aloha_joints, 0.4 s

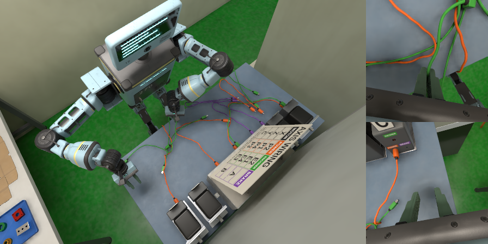R joints 113 83 -94 122 68 -64 44, 483 -407 158, 50 0 -87, 0 -100 0, 31. L joints 128 7 -118 127 77 -59 83, 304 -2 68, 11 -9 -99, -64 -77 0, 4. Torso joints 441. Base. Camera 805 -272 1198, -37 23 -90, 64 76 -7
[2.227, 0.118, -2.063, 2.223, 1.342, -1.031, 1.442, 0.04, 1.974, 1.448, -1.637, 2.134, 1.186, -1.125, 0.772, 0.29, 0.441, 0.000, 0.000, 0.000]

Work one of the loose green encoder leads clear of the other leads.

[2.227, 0.107, -2.084, 2.241, 1.309, -1.021, 1.481, 0.00, 1.983, 1.451, -1.630, 2.137, 1.193, -1.133, 0.769, 0.29, 0.438, 0.000, 0.000, 0.000]
